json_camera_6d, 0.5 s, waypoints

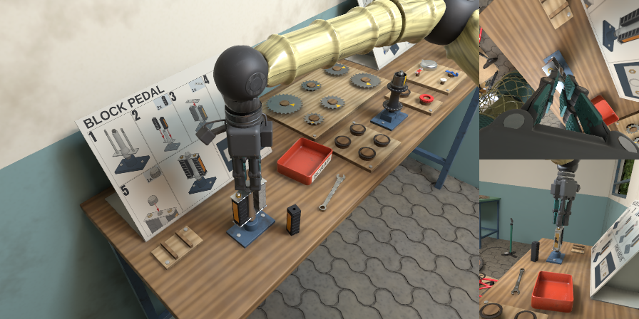R 17 37 722, 6 74 67, 8 -67 74, 15. Camera 667, -6 -75 -66
{"arm": {"position": [0.017, 0.037, 0.722], "rotation": [-0.995, -0.006, 0.100, 0.078, -0.668, 0.740], "gripper": 0.015}}

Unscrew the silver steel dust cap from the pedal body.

{"arm": {"position": [0.017, 0.040, 0.723], "rotation": [-0.562, 0.578, -0.592, -0.825, -0.336, 0.454], "gripper": 0.028}}
